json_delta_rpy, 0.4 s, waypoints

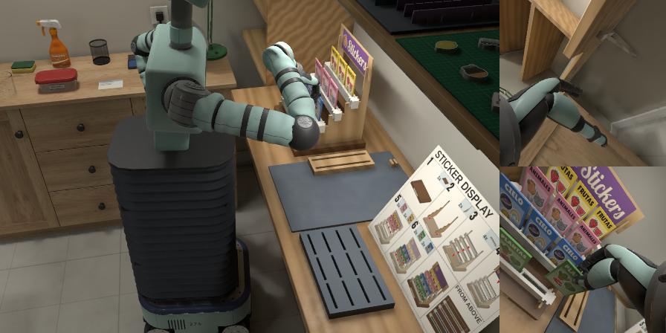R 421 -14 1050, 7 2 -100, 98 18 7, 1, tips 12 33 105, 18 47 105, 4 45 105. L 66 376 729, 47 33 -82, -67 -48 -57, 81, tips 13 10 103, 18 -89 104, 3 -90 105. Base. Camera 172 -1349 1844, 4 79 -62, 100 -5 -1

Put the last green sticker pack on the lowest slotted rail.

{"right": {"position": {"x": -13.2, "y": 36.5, "z": -24.9}, "rotation": {"roll": 0.4, "pitch": 0.1, "yaw": 0.2}, "grip": 0.00, "thumb": {"thumb_x": -0.4, "thumb_y": 4.7, "thumb_z": -1.4}, "index": {"index_x": -0.2, "index_y": -2.2, "index_z": -0.8}, "middle": {"middle_x": 0.2, "middle_y": -2.5, "middle_z": -1.3}}, "left": {"position": {"x": -0.1, "y": 0.4, "z": -0.3}, "rotation": {"roll": 0.0, "pitch": -0.1, "yaw": 0.0}}}
